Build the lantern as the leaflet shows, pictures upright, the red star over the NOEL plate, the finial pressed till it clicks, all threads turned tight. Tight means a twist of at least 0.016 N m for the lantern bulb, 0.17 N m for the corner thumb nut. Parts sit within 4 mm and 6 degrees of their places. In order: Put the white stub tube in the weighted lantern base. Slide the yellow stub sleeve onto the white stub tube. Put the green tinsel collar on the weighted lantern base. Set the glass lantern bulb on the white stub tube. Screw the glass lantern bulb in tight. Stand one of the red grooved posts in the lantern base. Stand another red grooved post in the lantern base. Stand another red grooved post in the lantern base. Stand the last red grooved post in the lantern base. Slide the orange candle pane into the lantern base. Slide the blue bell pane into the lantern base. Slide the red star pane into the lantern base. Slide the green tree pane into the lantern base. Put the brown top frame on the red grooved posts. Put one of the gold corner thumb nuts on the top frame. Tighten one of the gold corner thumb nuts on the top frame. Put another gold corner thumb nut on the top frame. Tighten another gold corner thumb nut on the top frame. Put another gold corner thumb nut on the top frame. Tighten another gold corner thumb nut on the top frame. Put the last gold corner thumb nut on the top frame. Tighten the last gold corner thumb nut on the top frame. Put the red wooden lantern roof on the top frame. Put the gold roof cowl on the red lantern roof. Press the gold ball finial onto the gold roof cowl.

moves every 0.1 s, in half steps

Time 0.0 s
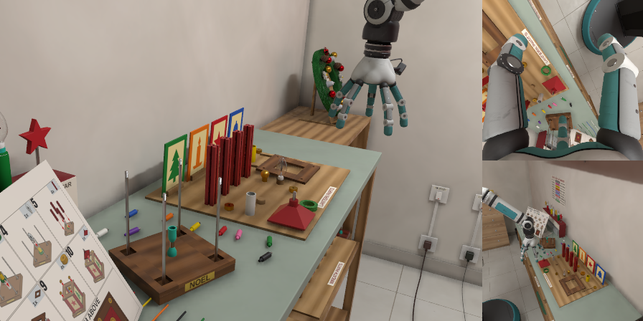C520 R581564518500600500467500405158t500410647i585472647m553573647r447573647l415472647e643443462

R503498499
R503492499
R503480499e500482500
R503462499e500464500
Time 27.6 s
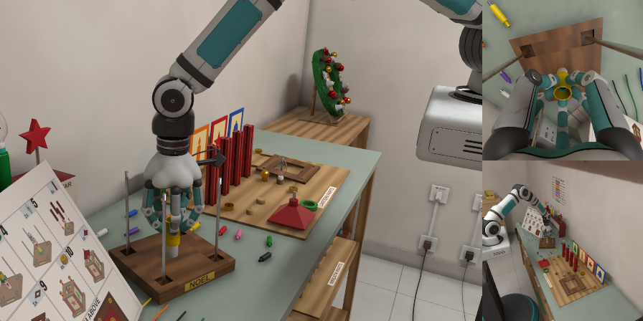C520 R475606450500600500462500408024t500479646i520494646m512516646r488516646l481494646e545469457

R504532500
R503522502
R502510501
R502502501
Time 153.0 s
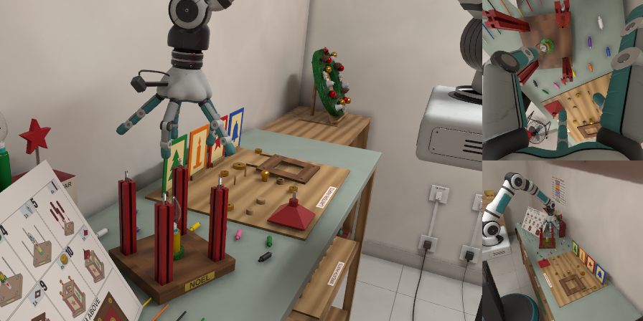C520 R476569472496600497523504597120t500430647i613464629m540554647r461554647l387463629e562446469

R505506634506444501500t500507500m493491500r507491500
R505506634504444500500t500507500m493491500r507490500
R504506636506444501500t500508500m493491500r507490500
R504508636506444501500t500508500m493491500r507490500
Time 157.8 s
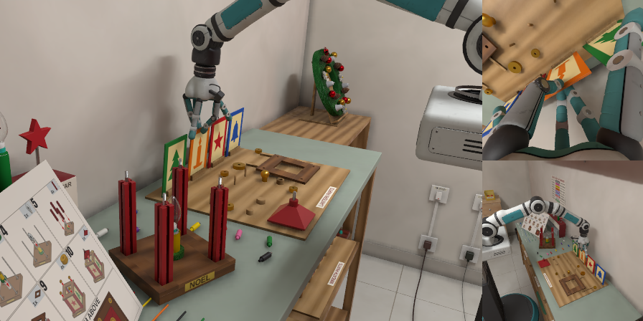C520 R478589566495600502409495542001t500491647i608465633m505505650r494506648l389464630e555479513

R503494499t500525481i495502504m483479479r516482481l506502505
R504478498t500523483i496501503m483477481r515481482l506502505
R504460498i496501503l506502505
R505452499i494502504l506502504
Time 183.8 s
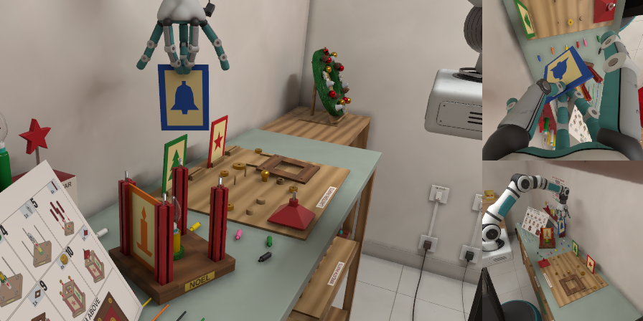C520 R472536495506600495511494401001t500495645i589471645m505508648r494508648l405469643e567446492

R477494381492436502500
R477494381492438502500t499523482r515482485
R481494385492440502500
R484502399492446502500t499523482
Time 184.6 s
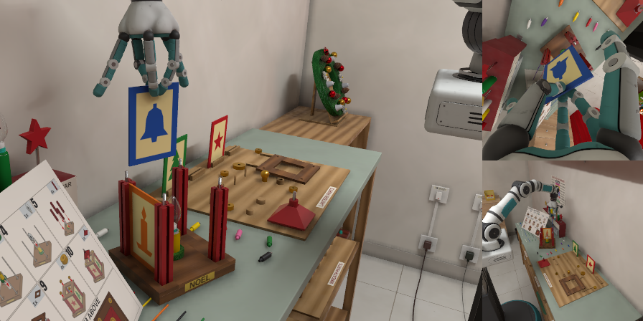C520 R464541460510599492568487428001t500495645i589471645m505508648r494509648l405469643e558459478

R503498502499500502500t499523482
Rt499523482
R503496502t499523482m482476478
Rt499523482
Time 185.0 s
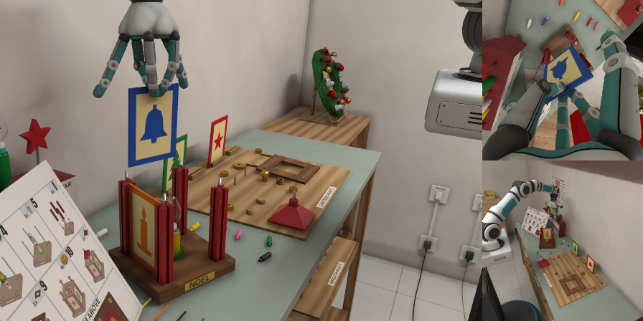C520 R464541460509599492568487428001t500495645i589471645m505508648r494509648l405469643e558458478

Rt499523482
Rt499523482
R504496505t499523482
Rt499523482
Rt499523482
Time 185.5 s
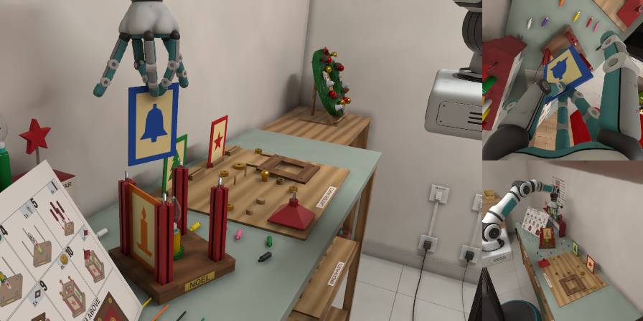C520 R464541461509599492568487428001t500495645i589471645m505508648r494509648l405469643e558458478

Rt499523482
Rt499523482r515482485
Rt498523482
Rt498523482
Rt498523482
Rt498523482
Rt498523482
Rt498523482
Rt498523482
R503504502497500498500t498523482m482476477
R503514507494502494500t498523482
R502522508492502493500t498523482
R502526504t498523482
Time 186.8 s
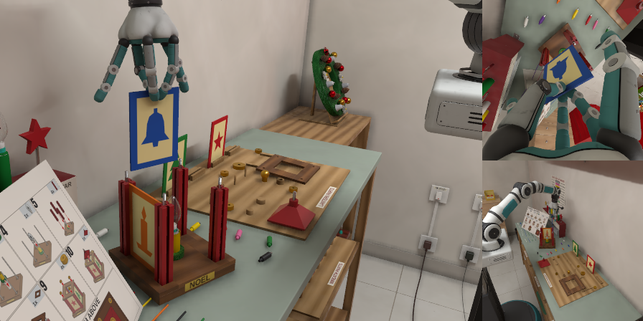C520 R464544461513598488567483428001t500495645i589471645m505508648r494509648l405469643e556461479

R503520502t498523482
Rt498523482r515483485
R504500500t498523482
Rt498523482
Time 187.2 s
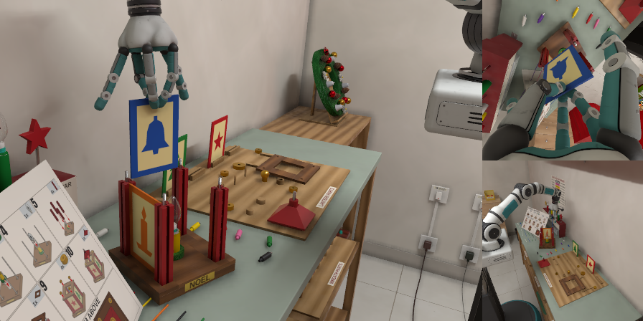C520 R464547461513598487567482428001t500495645i589471645m505508648r494509648l405469643e555462480

Rt498523482m482475477
Rt498523482
Rt498523482
Rt498523482r515483486
Rt498523482
Rt498523482
Rt498523483
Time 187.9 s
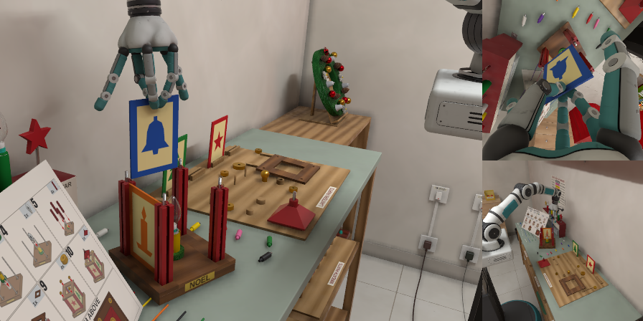C520 R464547461513598487567482428001t500495645i589471645m505508648r494509648l405469643e555462479

Rt498523483
Rt498523482
Rt498523482
Rt498522482r515482485
R503500499500502500500t498522482m481475476
R503504499t498522482
R503508502t498522482
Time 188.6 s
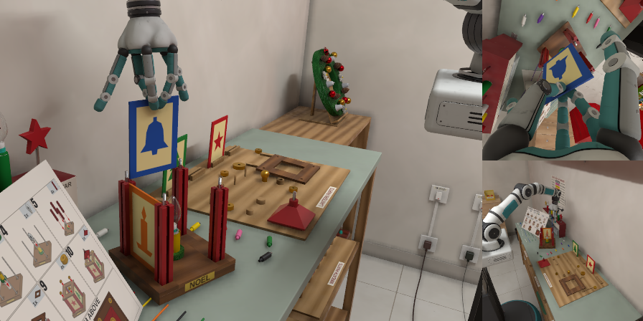C520 R464547461513598487566482427001t500496644i589471645m505509648r494509648l405469643e555463479

R503504502t498522483
Rt498522483
Rt498522483
Rt498522483
Rt498522483
Rt498521483
Rt498521483
Rt498521484
Rt498521484
Rt498521484
Rt498521484
Rt497521484
R504498500t497521484
R504492500t497521484
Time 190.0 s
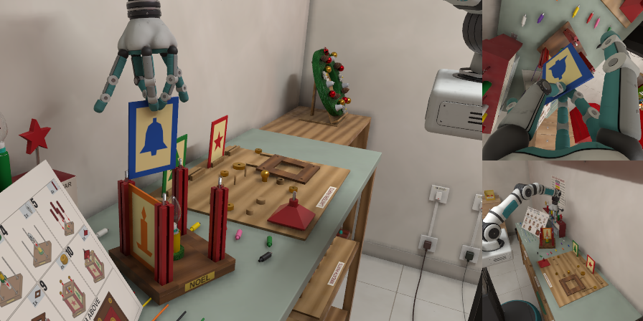C520 R464547461513598487566482427001t500496644i589471645m505509648r494509648l405469643e555463479

R505492503497500498500t497521483
R506494506493500496500t497522483r516483485
R506498506t497522483
Rt497521483m481474475
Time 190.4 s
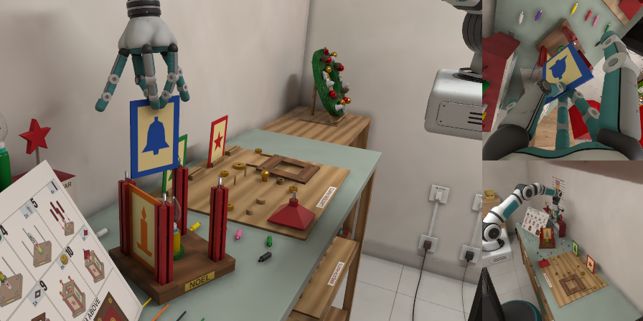C520 R464547462515598484566478428001t500496644i589471645m505509648r494509648l405469643e555463480

Rt497521484
Rt497521484
R503498502498498499500t497521484
Rt497521484
R503498502500500500500t497521484
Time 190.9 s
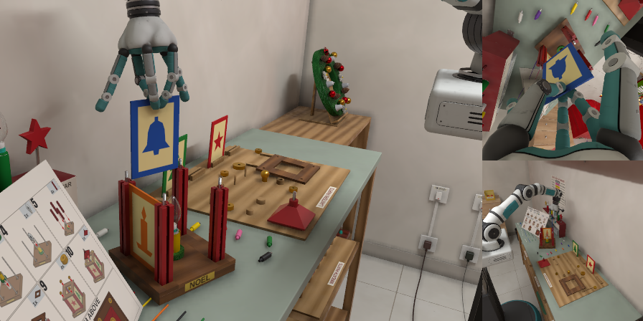C520 R464547462516597484567478429001t500496644i589471645m505508648r494509648l405469643e554464481

Rt497521484
Rt497521484
Rt497521484
Rt497521484
Rt497521484
Rt497521484
Rt497521484
Rt497521484
Rt497521484m480474475
Rt497521484
Rt497521484
Rt497521484
Rt497521484
Rt497521484
Rt497521484
Rt497521484
R502498501t497521484
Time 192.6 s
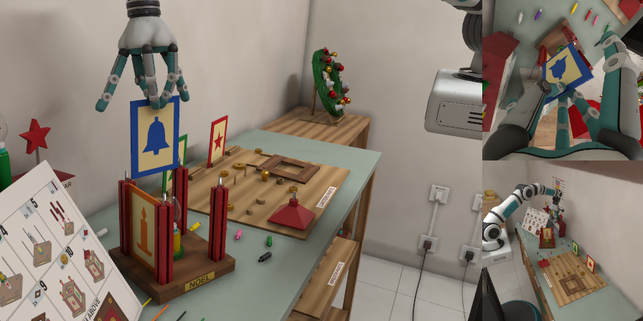C520 R464547462515598484566478429001t500496644i589471645m505508648r494509648l405469643e554464480

R501498498500502500500t497521484
R501502498t497521484m480474474
R503504499t497521484
R503504502t497521484
